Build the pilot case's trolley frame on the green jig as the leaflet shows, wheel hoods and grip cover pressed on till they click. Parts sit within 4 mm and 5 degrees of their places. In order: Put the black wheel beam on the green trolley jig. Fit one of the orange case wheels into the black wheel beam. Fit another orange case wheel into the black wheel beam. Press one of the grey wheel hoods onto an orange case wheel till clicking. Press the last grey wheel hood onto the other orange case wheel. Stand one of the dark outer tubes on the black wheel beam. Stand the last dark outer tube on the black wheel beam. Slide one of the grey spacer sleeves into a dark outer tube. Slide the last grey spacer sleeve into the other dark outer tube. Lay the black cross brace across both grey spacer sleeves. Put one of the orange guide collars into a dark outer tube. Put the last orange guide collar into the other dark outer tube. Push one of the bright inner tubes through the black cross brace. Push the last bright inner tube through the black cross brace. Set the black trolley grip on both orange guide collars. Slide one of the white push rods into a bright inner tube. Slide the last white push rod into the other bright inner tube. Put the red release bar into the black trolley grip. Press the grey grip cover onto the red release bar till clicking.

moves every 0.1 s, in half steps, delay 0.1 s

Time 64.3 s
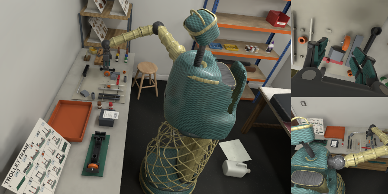C541 R440772668500600500503500600069e553675687

R500516507
hold
R500496496
hold
hold
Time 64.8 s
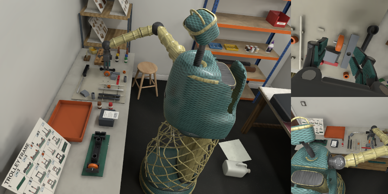C541 R440775671500600500503500600069e553676687

R498500496
R498508499500500500474
R500520500
R502534501
R502544501
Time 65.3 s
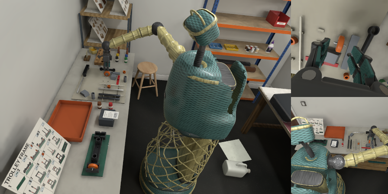C541 R440778670500600500503500600042e551676687

R500540500e488516497
R501528498
R501516498
R501510498
R501506498501500498500
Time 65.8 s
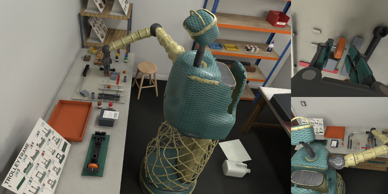C541 R440787671500600500503500600043e549679686

hold
hold
R501498498500500500467
hold
hold
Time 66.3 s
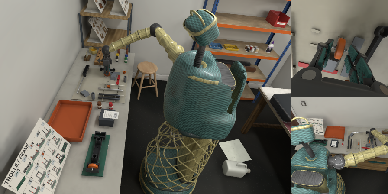C541 R440787671501600501503499600026e549679686

hold
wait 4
R502498497
hold
hold
hold
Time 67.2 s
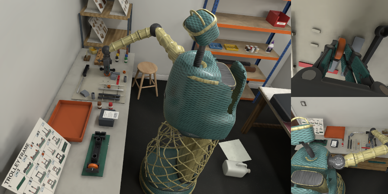C541 R440787670501600501503499600021e549679686

R499478497
R500454496
R501428491
R503412481
R503414454
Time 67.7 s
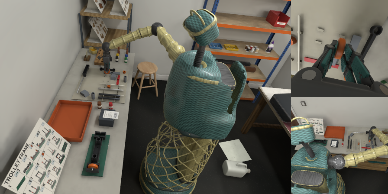C541 R441774669500600501503499600021e553676687

R503426428
R506446406
R508462396
R508474391
R508484391e472492489
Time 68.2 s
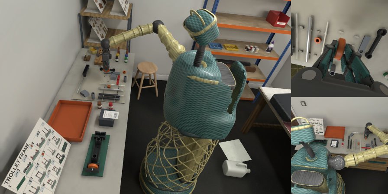C541 R442760645500600501503499600021e551670686

R508492391
R507498393497500501500
R508498391
R509496389
R508496388
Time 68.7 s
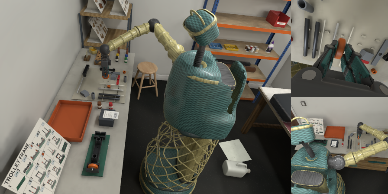C541 R444759616500600501503499600021e540666681

R508496391
R507498393e442486465
R507498393e439486461
R508498391e437486457
R508498391e438486456
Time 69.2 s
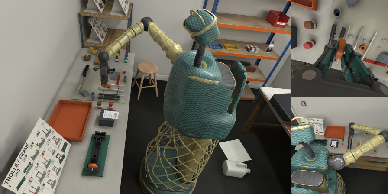C541 R446759586500600501503499600021e523661670

R508498391
R510498392
R507498393
R507498393
R507496393e438490434
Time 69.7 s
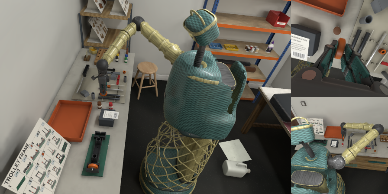C541 R448759560500600501503499600021e508657658

R508496391e439496432
R510498392
R509498394
R507498393
R505498392
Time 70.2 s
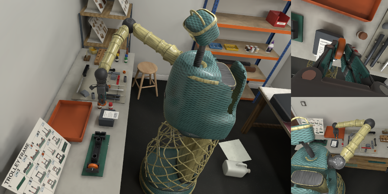C541 R450759528500600501503499600021e488654632

R507498393e451500414
R509500394e454508413
R509502394
R507506393
R507512393
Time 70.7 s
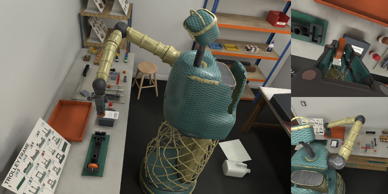C541 R452759499500600501503499600021e476655608

R507522397
R506538413
R506548432
R503548462
R501538487
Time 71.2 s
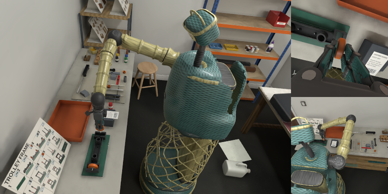C541 R454770478500600501503499600021e469661586

R499520497
hold
hold
hold
R501500503
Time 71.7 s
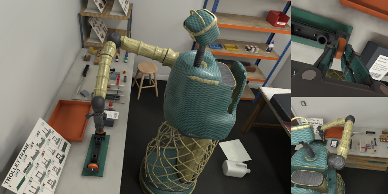C541 R454772477500600501503500600021e468663586

hold
R500500504
R500500504
R501500503
hold
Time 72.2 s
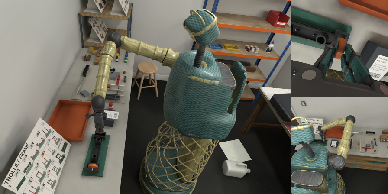C541 R454772478500600500503500600021e468663586

hold
R499506497
R499512497501498498500e497516498
R498516499
R500514500
R502514501
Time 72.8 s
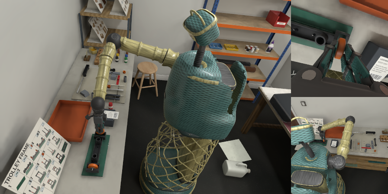C541 R453775478501600501502499600021e468665586

R503516499
R501520498
R500524500
R500528500
R500528500
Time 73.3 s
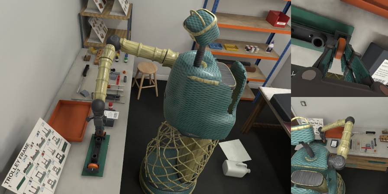C541 R454781478501600501502499600021e467669585

R500522500
R500516500
R501508498
hold
hold
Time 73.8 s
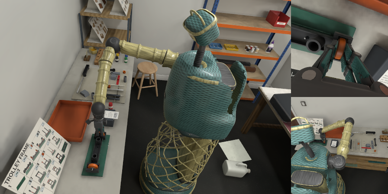C541 R454785478500600501502499600021e466671584

hold
hold
hold
R501500498
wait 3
R501500498500500500518
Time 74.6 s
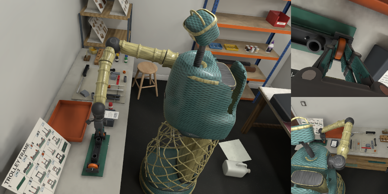C541 R454785478500600501502499600021e466671584

hold
hold
hold
R500492500500500500506
R500480500
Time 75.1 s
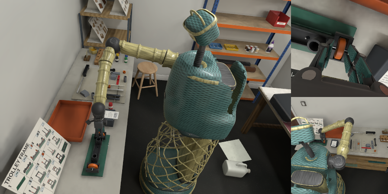C541 R454785477500600501502499600042e466671583

R500470500500500500510
R500462500
R498462499500500500504
R498470499
R500484500
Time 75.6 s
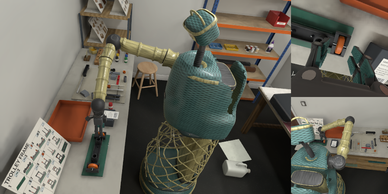C541 R454776478500600501503499600059e467665585

R500494500
hold
hold
R496484509500502500500
R490472522500504500505
R478470550500508500500
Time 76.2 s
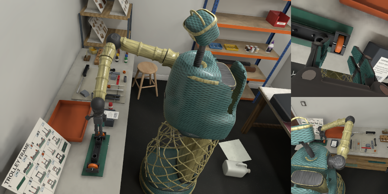C541 R453774478500600501503499600059e468664586

R467478577500512500509
R459486593500514500500e522494583
R457492596500516500504e524502582
R456496595500516500500
R457498596502516501505
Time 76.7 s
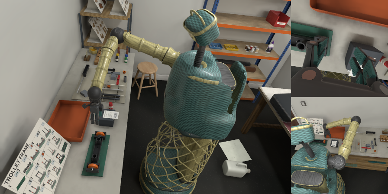C541 R443769501500600500516500599072e475661609

R456500598502516501500
R456502598500516500504
R456504598500514500500
R457502596502514501500
R457502596502516501500e529508554
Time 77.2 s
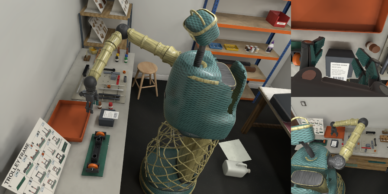C541 R431769528500600500529500596082e483661627

R456502598502516501500e531512556
R456502598500516500500
R454502597500516500500
R456502595502514501500
R458502594502514501500
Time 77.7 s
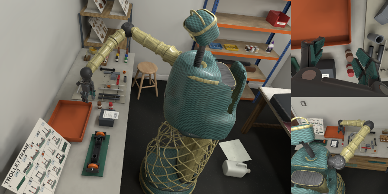C541 R419770554500600500543500590082e491664640

R457502596502516501500
R457504596500516500500
R457508596500516500500
R457512596502516501500e515522524
R460518588502514501500
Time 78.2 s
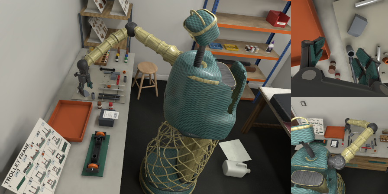C541 R407771581500600500556500583082e497668648

R466524575502512501500
R478528550502508501500
R489526524
R497516505
hold
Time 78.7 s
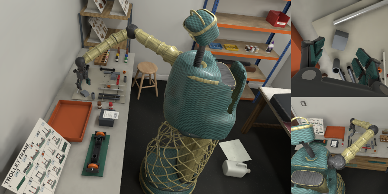C541 R401778595500600501562499578082e497672650

hold
hold
hold
R498518499500500500489
R498540499
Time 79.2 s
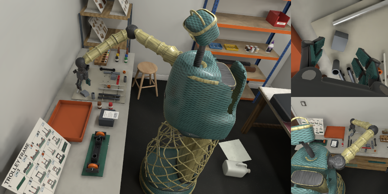C541 R400779595500600501562500578081e497673649

R498558499
R498562499
R501554498
R501538498500500500500
R501522498
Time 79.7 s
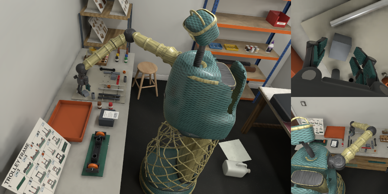C541 R400794595500600501562499578071e494680647

R501512498
hold
hold
R500498500500500500467
hold
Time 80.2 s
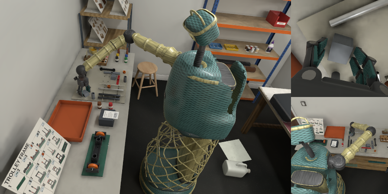C541 R400796595500600501562499578068e493681646

hold
hold
hold
hold
R501480498
R501456498
